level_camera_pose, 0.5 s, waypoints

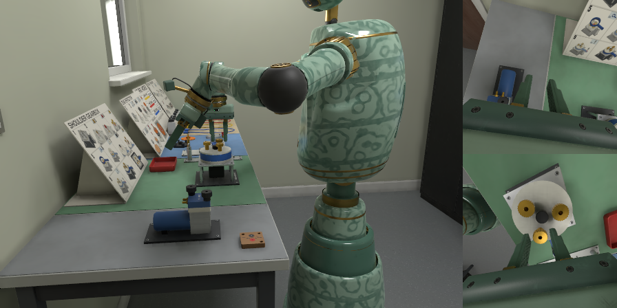R -53 300 1253, 1 100 0, -99 1 12, 35. L -169 230 921, -57 82 -1, -2 0 100, 28. Base. Camera 1268, -1 28 96, 100 3 0
R487575563501600500401501512035 L458558480443582499498500600028 B500500500

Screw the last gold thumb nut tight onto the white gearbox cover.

R487576563501600500401501513000
